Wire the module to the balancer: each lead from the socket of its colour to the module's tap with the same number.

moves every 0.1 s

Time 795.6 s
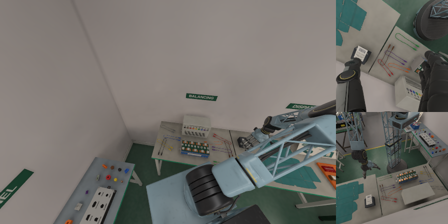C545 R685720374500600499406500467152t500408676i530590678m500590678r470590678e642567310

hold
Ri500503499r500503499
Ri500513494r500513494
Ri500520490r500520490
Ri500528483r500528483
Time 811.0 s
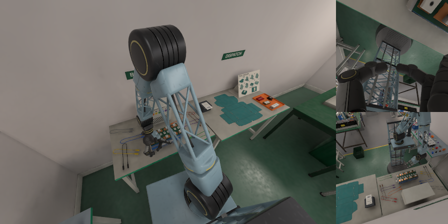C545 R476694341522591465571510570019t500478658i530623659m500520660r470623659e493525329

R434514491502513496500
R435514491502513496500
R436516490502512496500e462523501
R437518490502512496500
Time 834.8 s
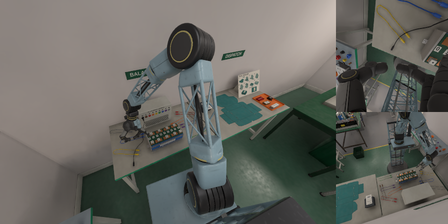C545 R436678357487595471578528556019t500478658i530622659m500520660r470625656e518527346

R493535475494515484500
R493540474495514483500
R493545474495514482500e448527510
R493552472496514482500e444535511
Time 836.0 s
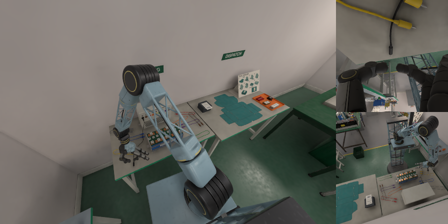C545 R431721338516590460597491521019t500478658i530622659m500520660r470625656e473557355

hold
R501508500
R501517501501500500500
R502526501
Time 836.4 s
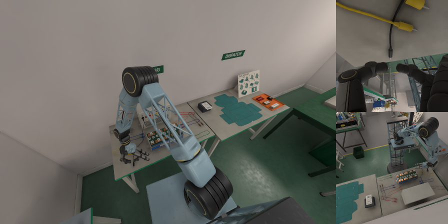C545 R431725338517590460597491521019t500478658i530622659m500520660r470625656e472559356

R501529501
R501526500e492521510
R500520501
R501512500
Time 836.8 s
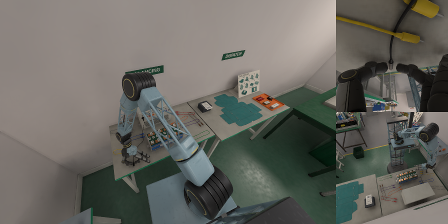C545 R432735338517590460597491521019t500478658i530622659m500520660r470625656e468567359

R501507500
R501504500
R501503500
Rt500499501
hold
Rt500498502i500503497
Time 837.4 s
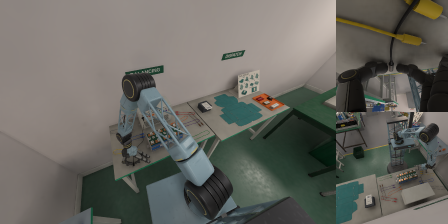C545 R431736338516591461597492521018t500479657i530622659m500520660r470625656e468568360

Rt500502501m500497500
R501501500t500504501m500495500
hold
Rt500504501m500495500
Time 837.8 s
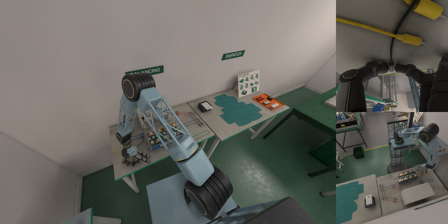C545 R431736338516591461597492521011t500481657i530622659m500516660r470625656e468568359

Ri500503497m500495500
Rt500503500m500495500
Rt500504500m500495500
Rt500499500i500503497m500499500
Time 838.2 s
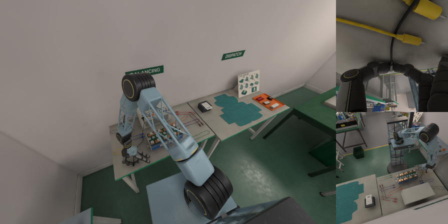C545 R431736338516591461597492521006t500483658i530622660m500512661r470625656e468568359

Rt500502499i500502498m500495497r500497502
Rt500503499i500501499m500494497r500495504
R501501500i500500499r500495504
Rm500495498r500496503
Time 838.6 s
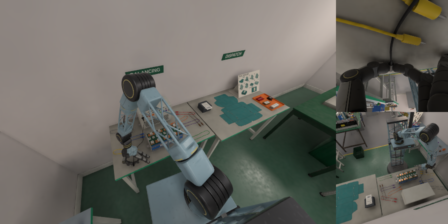C545 R431736338516591461597491521005t500483658i530620661m500511660r470620660e468568359

Ri500500499r500497503
Ri500501499
hold
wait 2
R500500500500500500500
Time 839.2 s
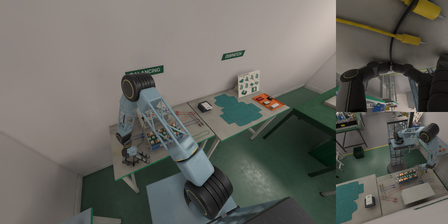C545 R431736338517591461597491521005t500483658i530619662m500511660r470618663e468568359

hold
hold
hold
R500500500500500500500t500505498i500501499m500493497r500499501
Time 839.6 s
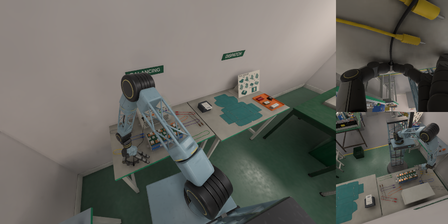C545 R431735338517591461597491521005t500483658i530619662m500511660r470618663e467568359

hold
Rt500506497m500492495
Ri500501499m500490495r500501499
Rt500504498i500499501m500493496r500501499
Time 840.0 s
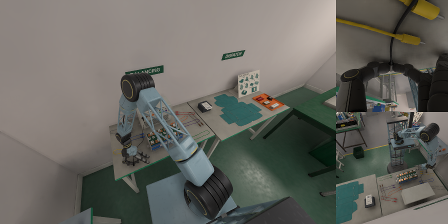C545 R431735338517591461597490521005t500483658i530618663m500511661r470617663e467568358

Rt500501499i500501500m500498499
Rt500499500m500501500r500500501
hold
Rt500499500m500501500
